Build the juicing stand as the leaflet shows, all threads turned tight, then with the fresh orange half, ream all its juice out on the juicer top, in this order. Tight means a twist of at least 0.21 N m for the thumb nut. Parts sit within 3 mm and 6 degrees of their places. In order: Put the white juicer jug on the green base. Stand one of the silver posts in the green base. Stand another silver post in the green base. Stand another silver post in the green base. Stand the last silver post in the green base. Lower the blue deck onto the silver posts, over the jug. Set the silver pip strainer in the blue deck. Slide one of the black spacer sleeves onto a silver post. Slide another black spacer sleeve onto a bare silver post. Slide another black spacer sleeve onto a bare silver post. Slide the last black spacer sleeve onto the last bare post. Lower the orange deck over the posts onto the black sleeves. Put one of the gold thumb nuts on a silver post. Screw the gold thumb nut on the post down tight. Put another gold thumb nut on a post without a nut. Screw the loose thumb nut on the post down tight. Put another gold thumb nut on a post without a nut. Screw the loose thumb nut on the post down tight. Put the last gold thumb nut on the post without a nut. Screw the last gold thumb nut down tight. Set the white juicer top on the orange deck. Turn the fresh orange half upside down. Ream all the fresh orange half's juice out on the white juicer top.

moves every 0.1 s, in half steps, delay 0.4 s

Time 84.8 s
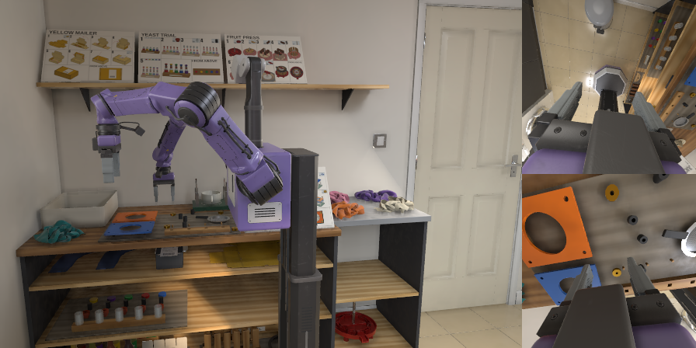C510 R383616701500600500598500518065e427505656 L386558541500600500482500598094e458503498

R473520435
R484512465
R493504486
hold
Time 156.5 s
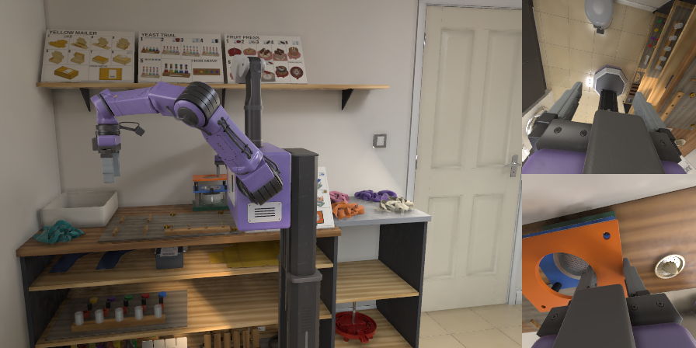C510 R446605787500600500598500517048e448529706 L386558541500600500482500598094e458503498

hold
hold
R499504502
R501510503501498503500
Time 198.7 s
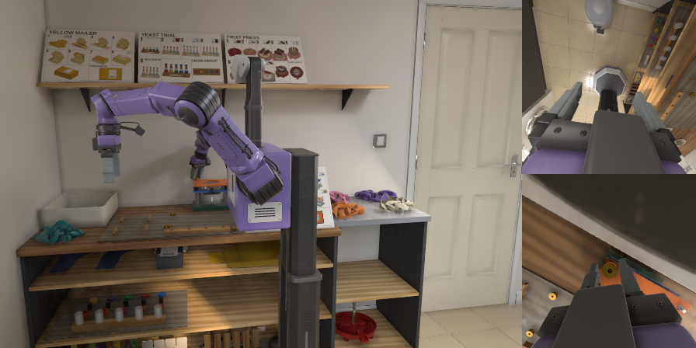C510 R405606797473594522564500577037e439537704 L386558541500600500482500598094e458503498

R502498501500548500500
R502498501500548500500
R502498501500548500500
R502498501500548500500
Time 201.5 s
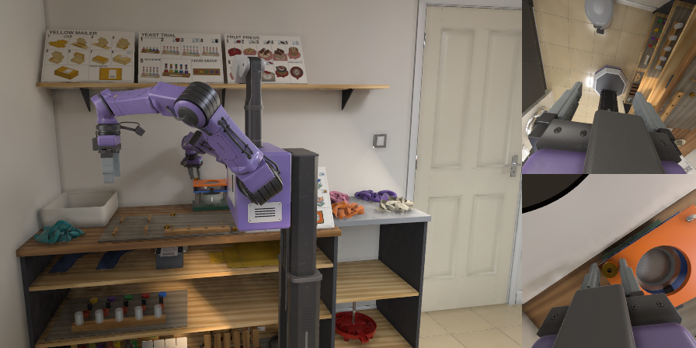C510 R406605797506594533598500481037e429545699 L386558541500600500482500598094e458503498

R499500497500454500500
R498500499500454500500
R498500499500452500500
R498500499500452500500
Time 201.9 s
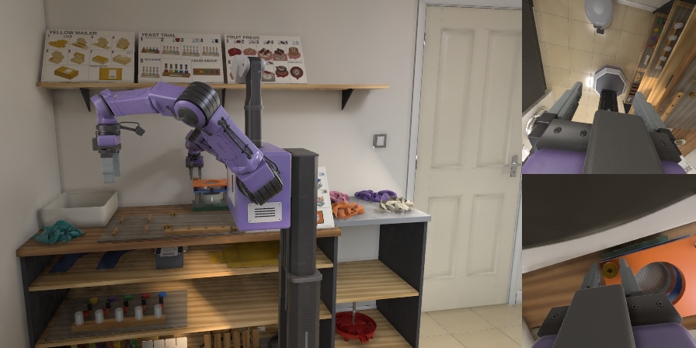C510 R406606797496594534599500510037e429541698 L386558541500600500482500598094e458503498

R499498497500452500500
R499498497500452500500
R501500498500452500500
R500500500500452500500
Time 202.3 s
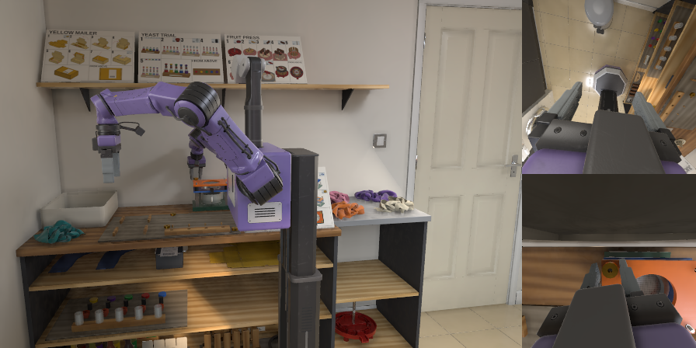C510 R405606797487594531592500538037e431538699 L386558541500600500482500598094e458503498

R500500500500456500500
R498500499500470500500
R501500498500488500483
R500500500500512500500
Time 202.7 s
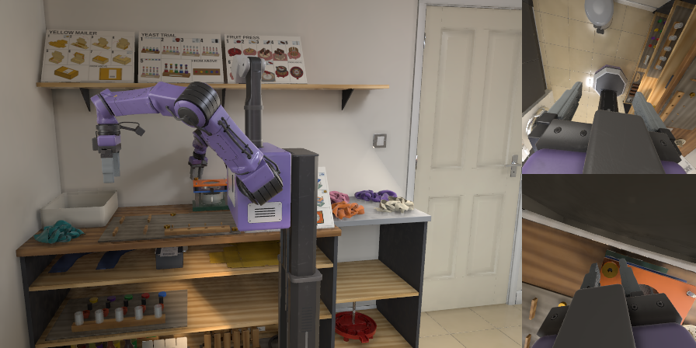C510 R405605797478594526577500564037e436536702 L386558541500600500482500598094e458503498

R500498500500532500500e476498484
R500498500500544500500
R500498500502548501500
R502498501502548501500
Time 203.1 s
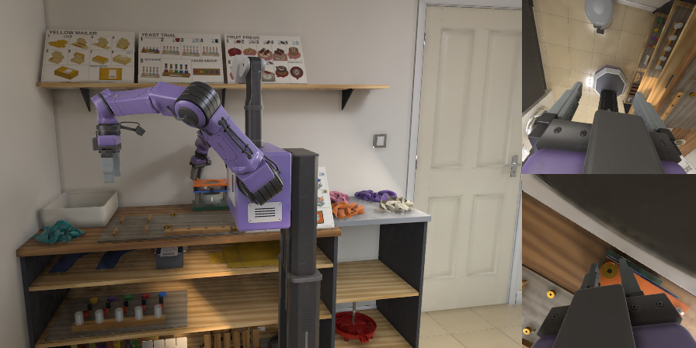C510 R405606797473594521563500578037e439537705 L386558541500600500482500598094e458503498

R502498501500548500504
R502498501500548500500
R502498501500548500500
R503498499500548500500
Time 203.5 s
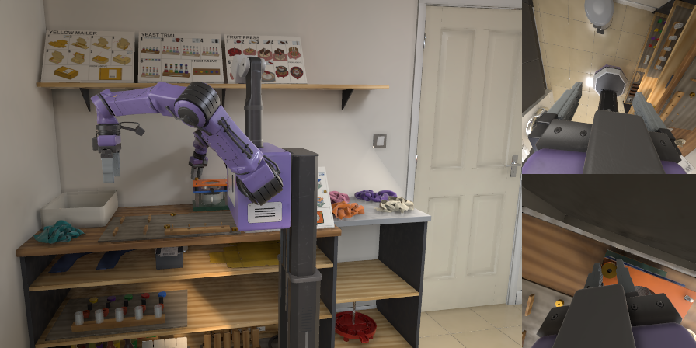C510 R405606797478594526576500565028e435537702 L386558541500600500482500598094e458503498

R503498499500546500500
R503498499500546500500
R503498499500548500500
R503498499500548500500
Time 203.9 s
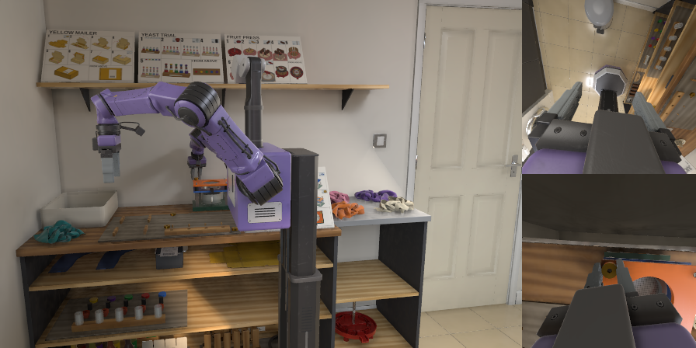C510 R406606797487594532593500536028e431538699 L386558541500600500482500598094e458503498

R503498499500548500500
R503498499502548501500
R503498499502548501500
R501498498502548501500
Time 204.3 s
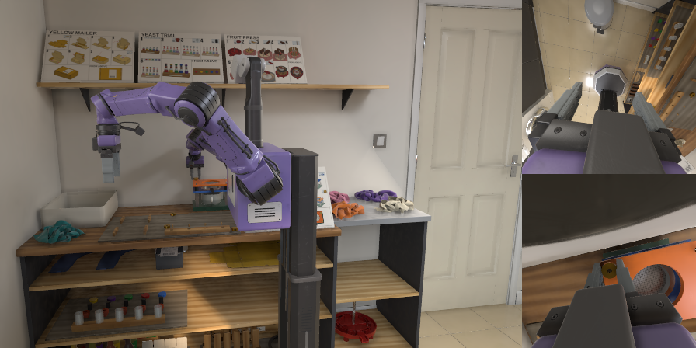C510 R406606797497594534600500508028e429541698 L386558541500600500482500598094e458503498

R501498498500544500500
R502498501500530500500
hold
hold
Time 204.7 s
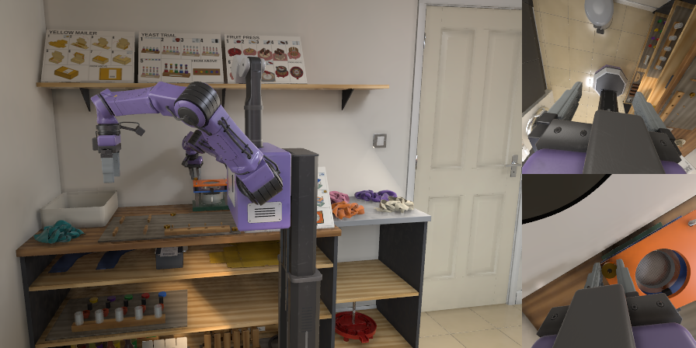C510 R406606797506594534598500482028e429545699 L386558541500600500482500598094e458503498

R501498498
hold
hold
hold
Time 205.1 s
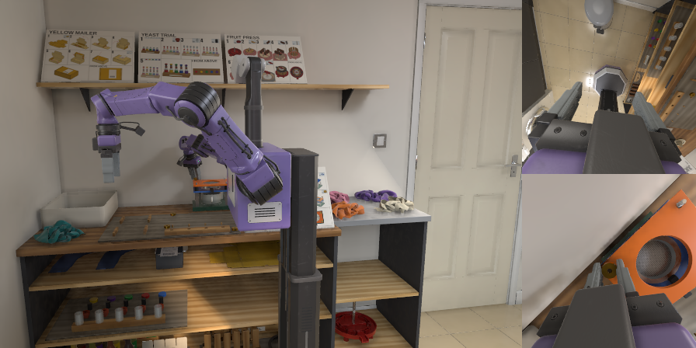C510 R407606797514594531591500459028e432549703 L386558541500600500482500598094e458503498

R498498499500484500510
R498498499500468500509e480480481
R498498499500456500500
R498498499500454500500
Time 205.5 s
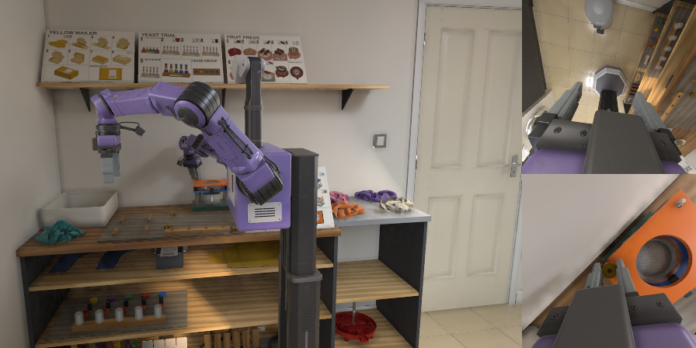C510 R407606797514594531591500459028e432549703 L386558541500600500482500598094e458503498

R497500501500452500500
R500500500500452500500
R500500500500452500500
R498500499500454500500
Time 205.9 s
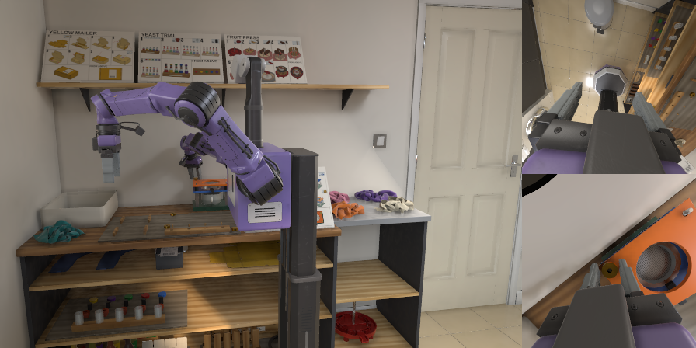C510 R406606797511594533595500470037e429546700 L386558541500600500482500598094e458503498

R498500499500452500500
R498500499500452500500e509486504
R498500499500452500500
R498500499500454500500
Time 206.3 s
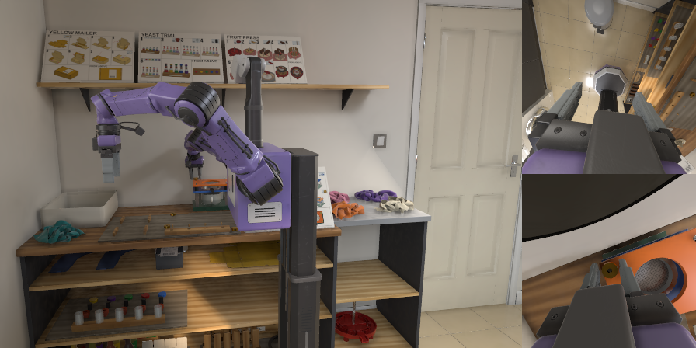C510 R406606797499594534600500503037e429541698 L386558541500600500482500598094e458503498

R498500499500454500500
R499498497500452500500
R499498497500452500500
R499498497500452500500
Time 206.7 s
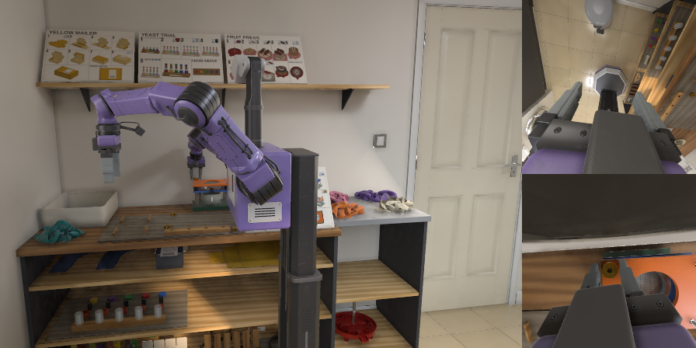C510 R406606797489594533595500532037e430538699 L386558541500600500482500598094e458503498

R500500500500452500500
R498500499499456502500
R500500500499470502500
R500500500500488500484
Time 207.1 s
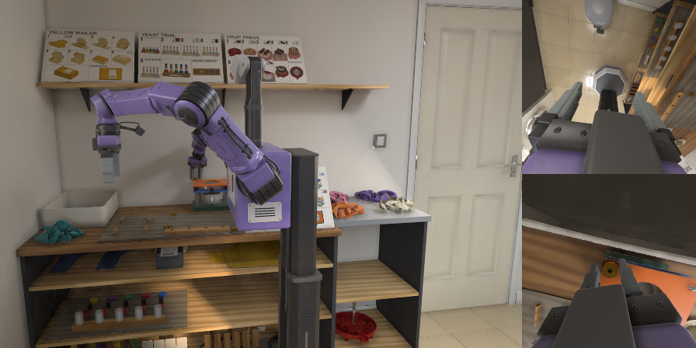C510 R405606797480594528582500558037e434537701 L386558541500600500482500598094e458503498

R500498500500512500500
R501500498500532500500
R502500501500544500500
R502500501500548500500
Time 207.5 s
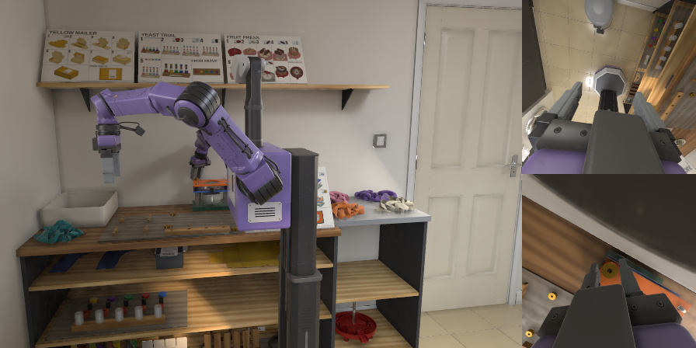C510 R405606797473594522564500577037e439537705 L386558541500600500482500598094e458503498

R502500501500548500504e470506479
R502500501500548500500
R502500501500548500500
R502500501500548500500
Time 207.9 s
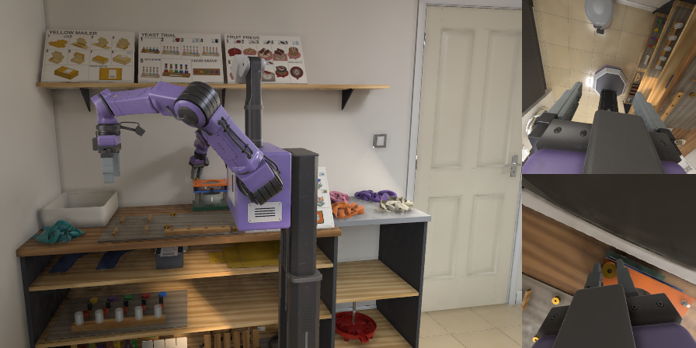C510 R405606797477594525574500568028e437536703 L386558541500600500482500598094e458503498

R503500499500546500500
R503500499500546500500
R503500499500546500500
R502500501500548500500
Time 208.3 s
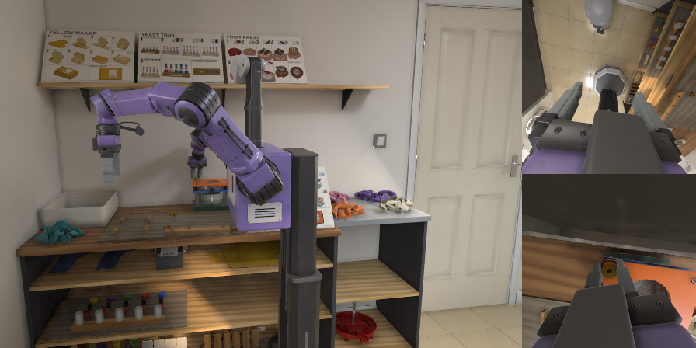C510 R405606797484594530588500547028e432538700 L386558541500600500482500598094e458503498

R502500501500548500500
R503500499500548500500
R503500499500548500500
R503500499500548500500
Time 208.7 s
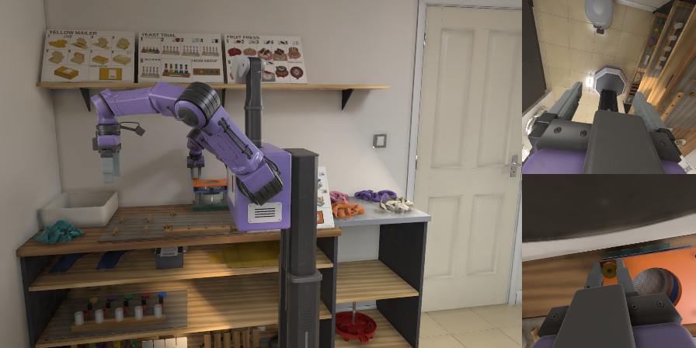C510 R406606797494594534599500516028e429540698 L386558541500600500482500598094e458503498

R503500499500548500500
R503500499500544500500
R500500500500532500500
R500500500
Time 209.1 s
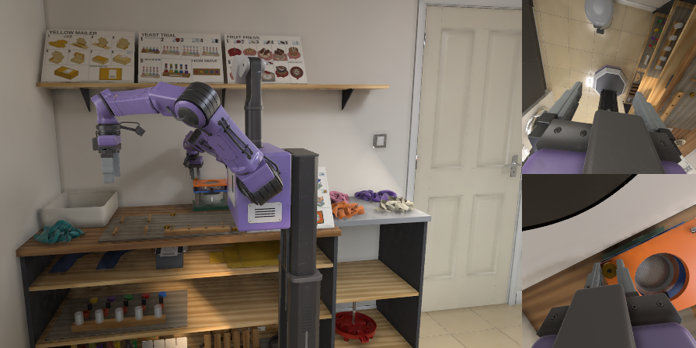C510 R406606797505594534599500486028e428544699 L386558541500600500482500598094e458503498

hold
hold
hold
hold
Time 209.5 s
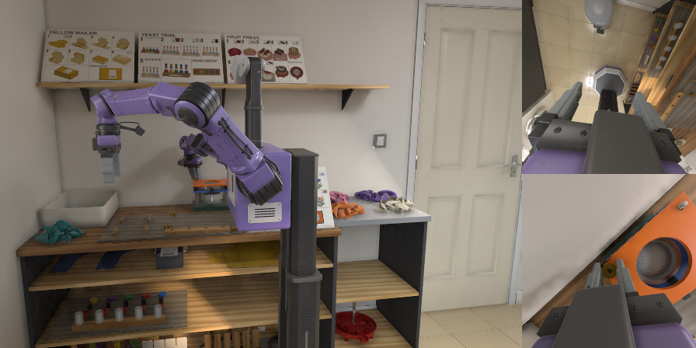C510 R407606797514594531592500461028e431549702 L386558541500600500482500598094e458503498

hold
hold
R498502499
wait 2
R498502499500484500510
R498502499500466500509
R498502499500454500500e472470473
R498498499500452500500
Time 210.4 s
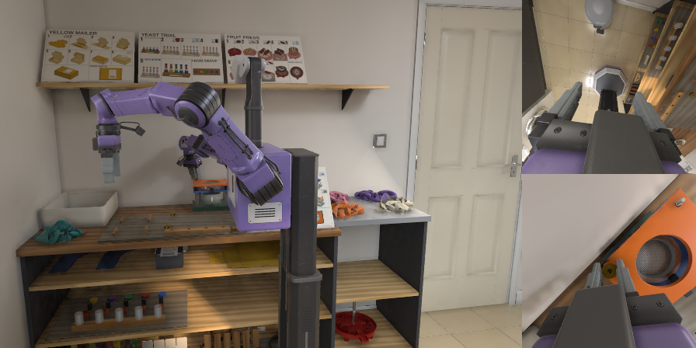C510 R406606797514594531591500459028e432550703 L386558541500600500482500598094e458503498

R500498500500452500500
R500498500500452500500
R500500500500452500500
R498500499500454500500
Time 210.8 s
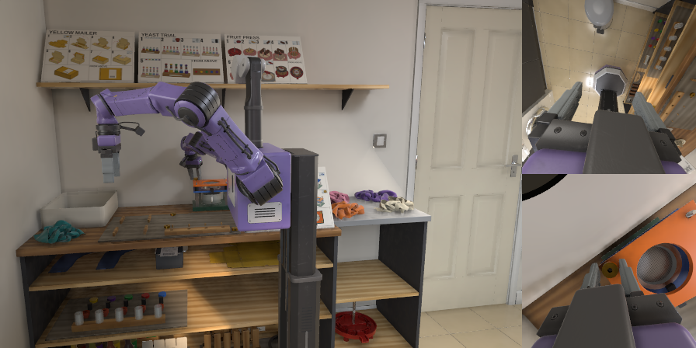C510 R406606797509594533596500474037e429546700 L386558541500600500482500598094e458503498

R496500498500454500500
R496500498500452500500
R498500499500452500500
R500498500500452500500
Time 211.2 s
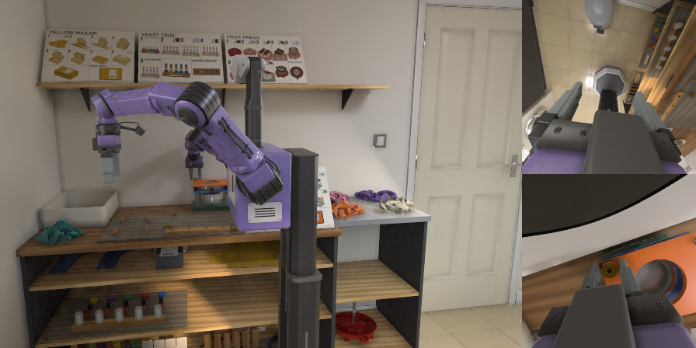C510 R406606797499594534600500503037e428542698 L386558541500600500482500598094e458503498

R500500500500454500500
R500500500500452500500
R498500499500452500500e522500516
R499500497500452500500
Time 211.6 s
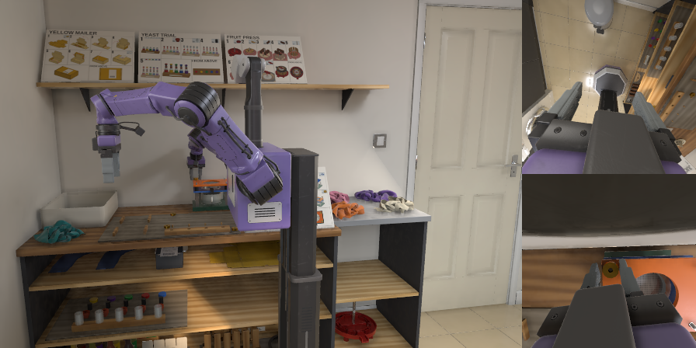C510 R405606797488594532594500535037e430538699 L386558541500600500482500598094e458503498

R499500497500454500500
R499498497499456502500
R500500500499470502500
R500498500500488500484
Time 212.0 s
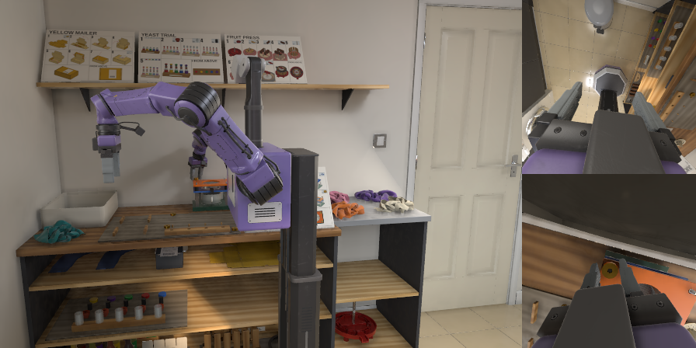C510 R405606797479594527579500561037e435537701 L386558541500600500482500598094e458503498

R500500500500512500500
R500498500500530500500
R500498500500542500500
R500500500500548500500
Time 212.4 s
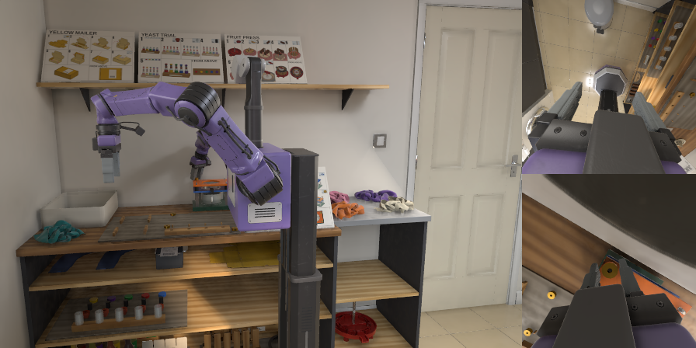C510 R405606797473594521563500578037e439537704 L386558541500600500482500598094e458503498

R500498500500548500500
R502498501500548500500
R502498501500548500500
R502498501500548500500
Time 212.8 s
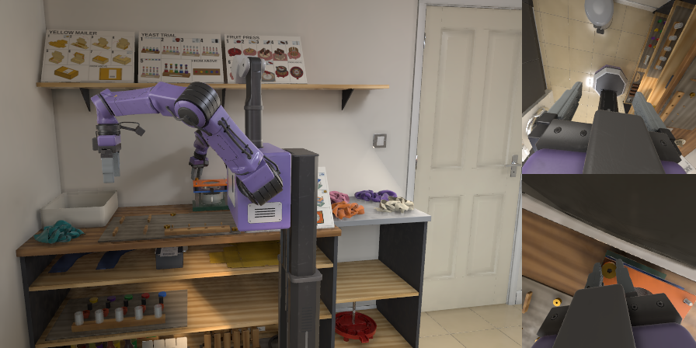C510 R405606797477594526576500565026e437537703 L386558541500600500482500598094e458503498

R503498499500548500500e476518486
R503498499500548500500
R503498499500548500500
R501498498500546500500
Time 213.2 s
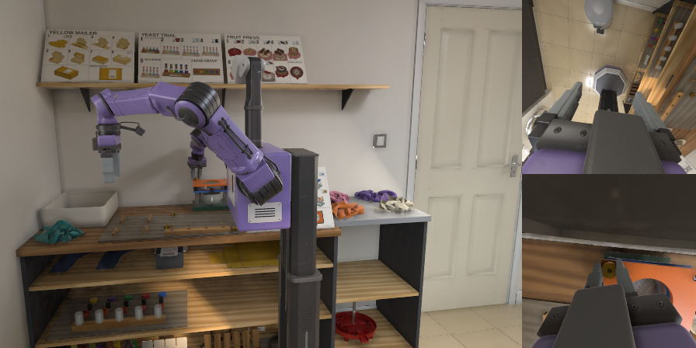C510 R405606797486594531592500540026e432537700 L386558541500600500482500598094e458503498

R501498498500546500500
R501498498500548500500
R503498499500548500500
R503498499502548501500
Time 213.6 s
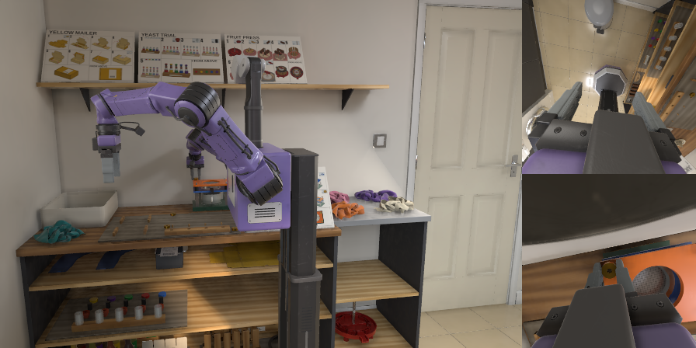C510 R406606797496594534599500512026e429540698 L386558541500600500482500598094e458503498

R503498499502548501500
R503498499502546501500
R503498499500532500500
hold
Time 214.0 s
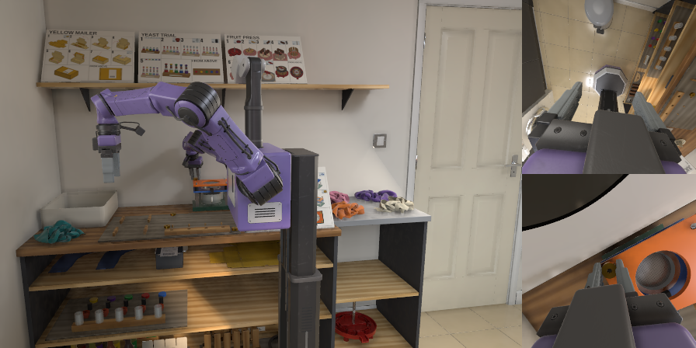C510 R406606797506594533598500483026e428544699 L386558541500600500482500598094e458503498

hold
hold
hold
hold
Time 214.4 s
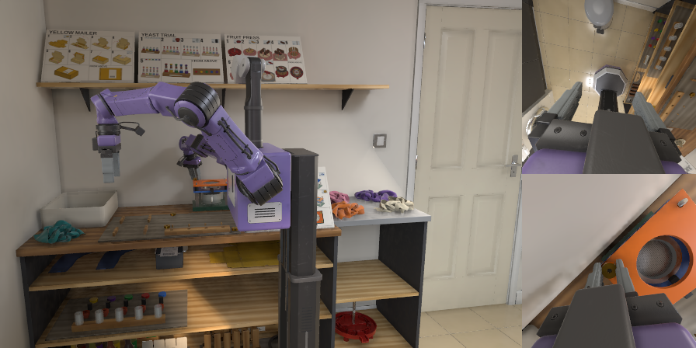C510 R406606797514594531591500459026e431549702 L386558541500600500482500598094e458503498

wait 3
R501496498500484500511
R500496500500468500500
R500496500500456500500
R498498499500452500500
R498500499500452500500e489474480
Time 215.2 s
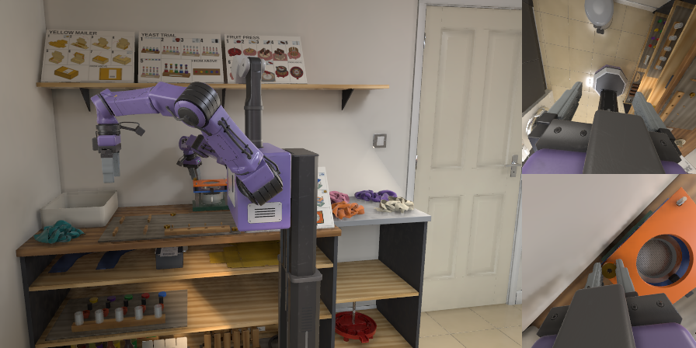C510 R406606797514594531591500459026e432550703 L386558541500600500482500598094e458503498

R500500500500452500500
R498500499500452500500
R498500499500452500500
R498500499500452500500
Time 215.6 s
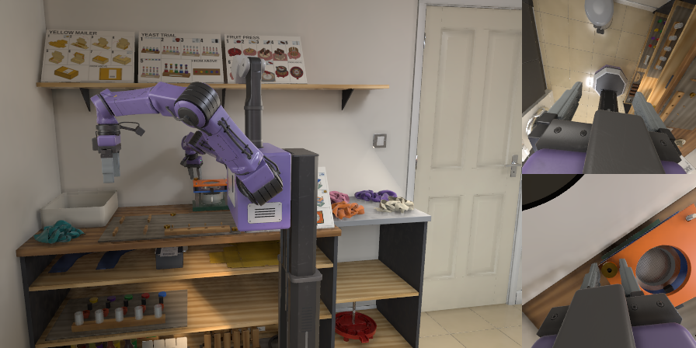C510 R406606797508594533597500477037e429545699 L386558541500600500482500598094e458503498

R498500499500452500500
R498500499500452500500
R498500499500452500500
R498500499500454500500
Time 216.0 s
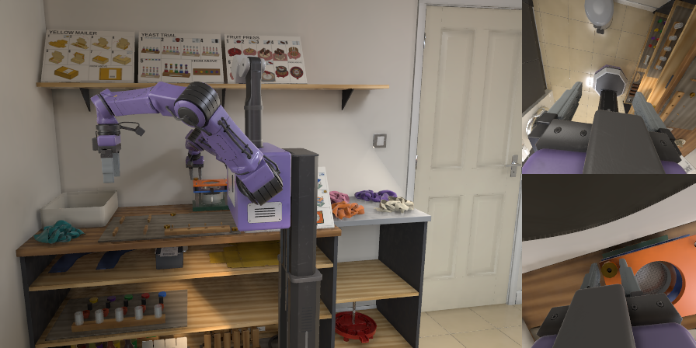C510 R406606797497594534600500510037e429540698 L386558541500600500482500598094e458503498

R501500498500454500500e519494512
R499498497500452500500
R501498498500452500500
R498500499500452500500
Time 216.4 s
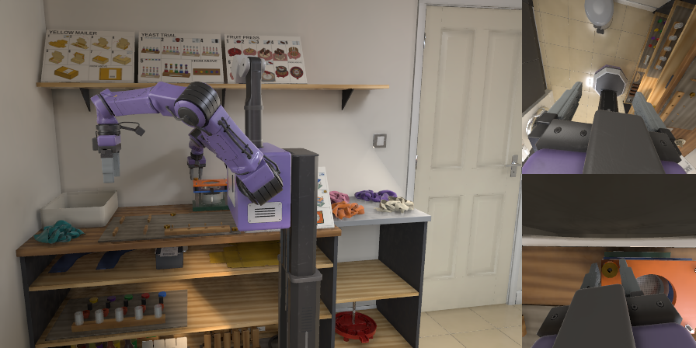C510 R405606797487594531592500539037e432537699 L386558541500600500482500598094e458503498

R498500499500456500500
R498500499500470500500
R500500500500488500483
R500498500500512500500
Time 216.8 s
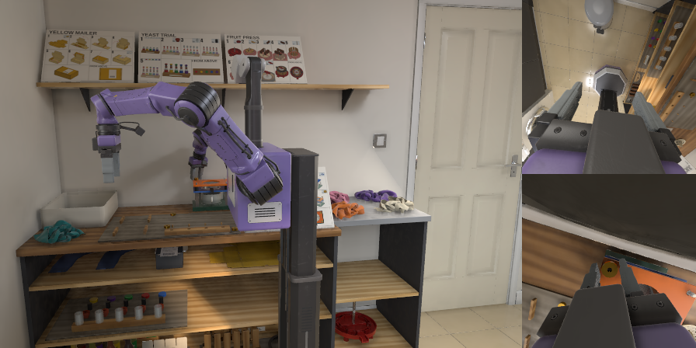C510 R405606796478594526577500564037e436536702 L386558541500600500482500598094e458503498

R501500498500532500500
R503500499500544500500
R502500501500548500500
R502500501500548500504
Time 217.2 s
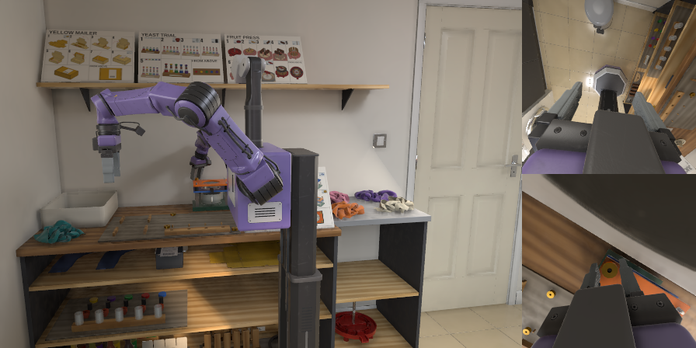C510 R405606797474594521563500578028e439537705 L386558541500600500482500598094e458503498

R502500501500548500500
R502500501500548500500e472512480
R502500501500548500500
R502500501500546500500
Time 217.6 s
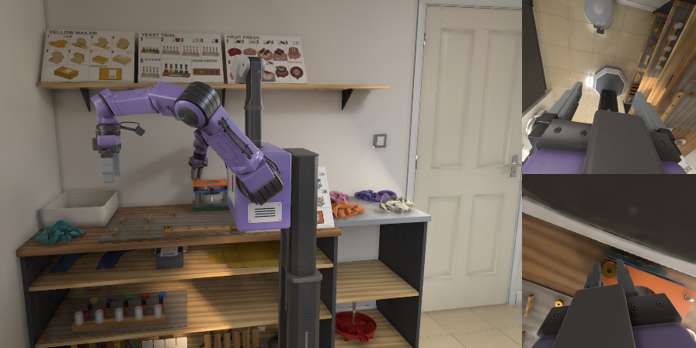C510 R405606797479594527578500562028e436536702 L386558541500600500482500598094e458503498

R502500501500546500500
R503500499500548500500
R503500499500548500500
R503500499500548500500
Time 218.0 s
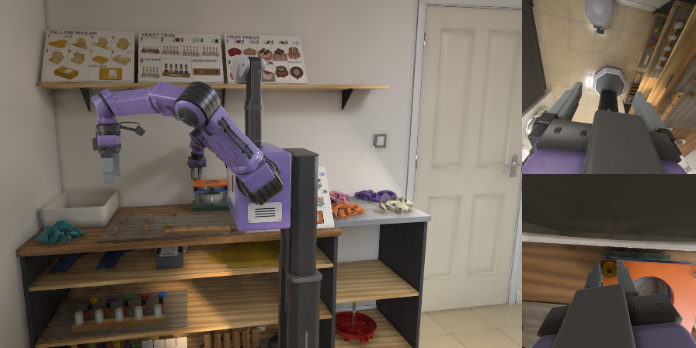C510 R406606797487594532593500536028e431538699 L386558541500600500482500598094e458503498

R503498499500546500500
R503498499500548500500
R503498499502548501500
R503498499502548501500
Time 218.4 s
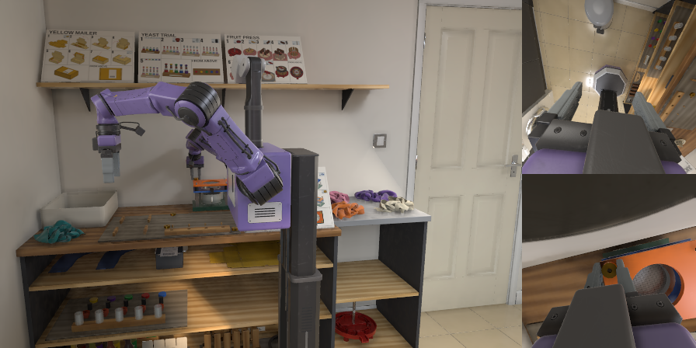C510 R406606797496594534599500512028e429541698 L386558541500600500482500598094e458503498

R503498499500544500500
R502498501500532500500
hold
hold
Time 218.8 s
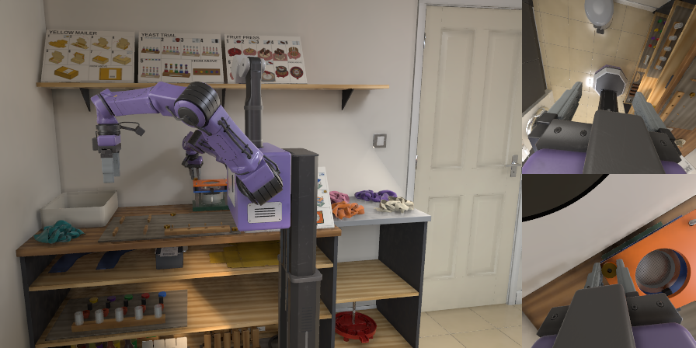C510 R406606797507594533598500479028e429545699 L386558541500600500482500598094e458503498

R501498498
hold
hold
hold
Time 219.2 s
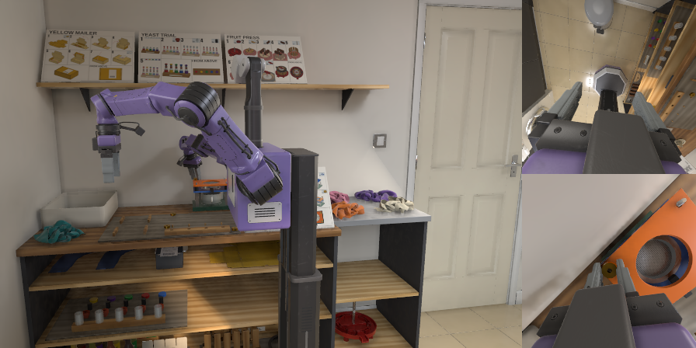C510 R407606797514594531591500459028e432549702 L386558541500600500482500598094e458503498

R500498500500484500510
R498500499500468500509
R498500499500454500500
R498500499500452500500e484474480
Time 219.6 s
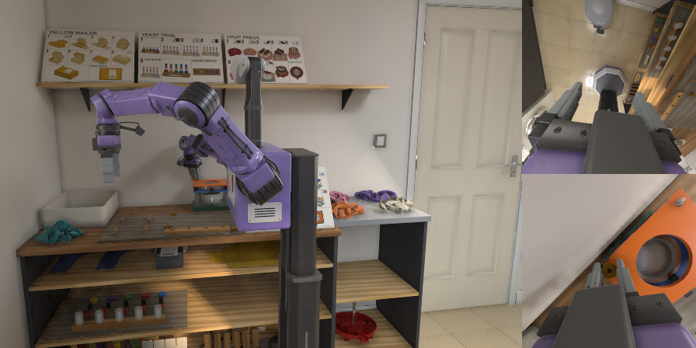C510 R407606797514594531591500459028e431549702 L386558541500600500482500598094e458503498

R498498499500452500500
R497498501500452500500
R497498501500452500500
R498500499500452500500
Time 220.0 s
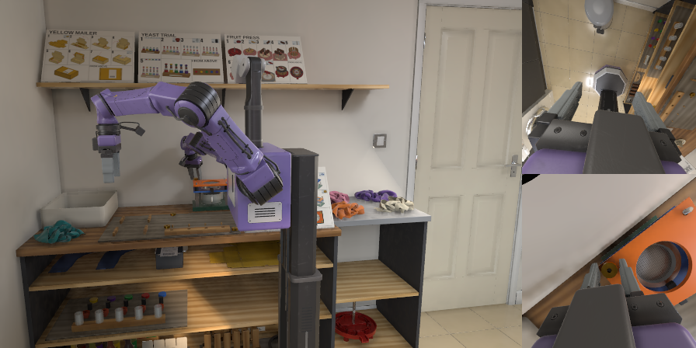C510 R406606797509594533596500473037e429546700 L386558541500600500482500598094e458503498

R498500499500454500500
R499500497500454500500
R498500499500452500500
R498500499500452500500e517488507
